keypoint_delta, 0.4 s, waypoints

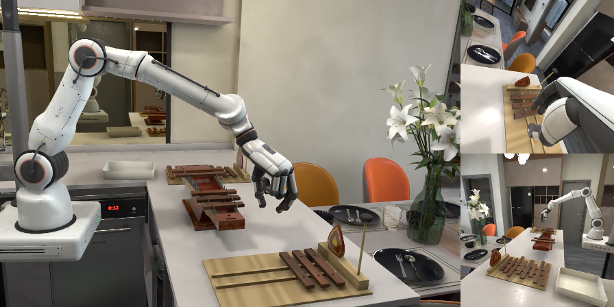R 141 402 1051, 1 100 1, 91 0 -41, 33, tips 21 39 176, 34 94 178, 8 94 177, -14 57 94, -30 55 85. Base. Camera 589, 1 24 97, 100 -5 0

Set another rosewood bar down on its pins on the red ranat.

R548544437505502479506500522t500500500i500500500r500501500l500500500 B500500500
